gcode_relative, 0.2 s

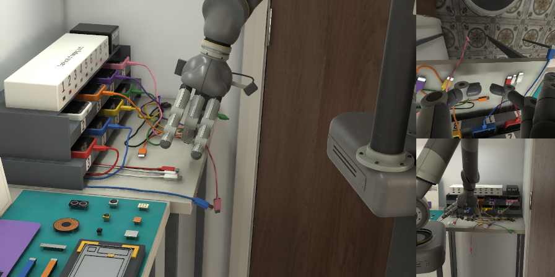R 269 423 891, -11 27 -95, -95 27 19, 15, tips 0 -20 158, 30 121 160, 0 18 161, -30 124 158. Base. Camera -944 607 1415, 90 -17 -39, -17 -99 4

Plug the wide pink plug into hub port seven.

G91 G1 X9.2 Y-30.7 Z0.7 A3.4 B-0.1 C-2.3 S14.9
M100 (index) 0.0 0.6 -0.9
